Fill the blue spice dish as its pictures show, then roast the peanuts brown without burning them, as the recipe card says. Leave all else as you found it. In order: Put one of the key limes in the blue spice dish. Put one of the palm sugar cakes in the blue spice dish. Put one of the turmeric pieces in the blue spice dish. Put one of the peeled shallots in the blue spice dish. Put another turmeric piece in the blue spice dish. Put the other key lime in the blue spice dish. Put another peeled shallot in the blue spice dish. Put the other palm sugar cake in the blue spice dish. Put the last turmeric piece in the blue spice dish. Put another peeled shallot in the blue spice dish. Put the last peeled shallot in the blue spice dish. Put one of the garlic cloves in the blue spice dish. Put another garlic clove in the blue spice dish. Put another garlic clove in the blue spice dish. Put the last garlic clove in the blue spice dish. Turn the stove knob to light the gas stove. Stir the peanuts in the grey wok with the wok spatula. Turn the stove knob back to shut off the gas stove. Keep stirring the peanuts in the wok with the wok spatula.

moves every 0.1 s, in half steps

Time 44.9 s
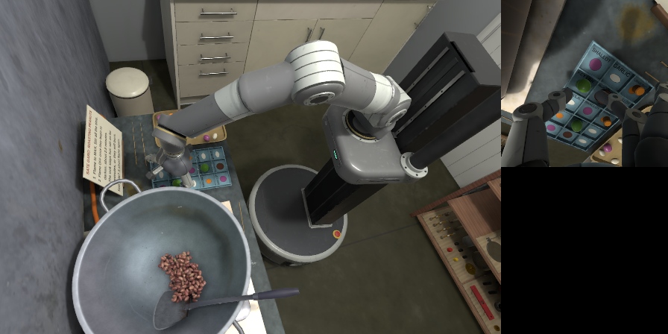C558 R480723365499600500427499568042t500466676i530623659m500531678r470623658e552588359

R524468560500466500500r500502498
R534488584500452500500i500501499r500501499
R537500594500448498500
R537502592500448498500
R539504591502448500500
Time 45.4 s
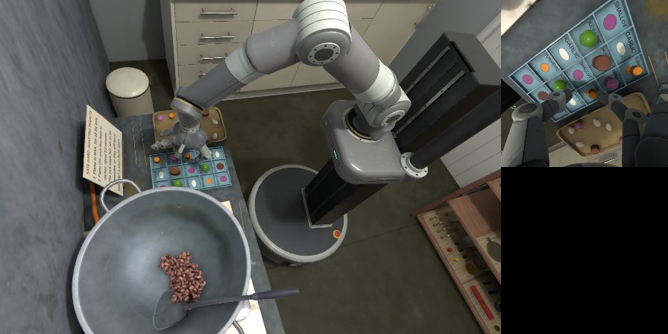C558 R489721388499600500404499528042t500466676i530624657m500532678r470625657e553577376

R539504591500448500500
R537504592500448498500
R535504590500450498500
R532502578500456500500
R527502564500464500500
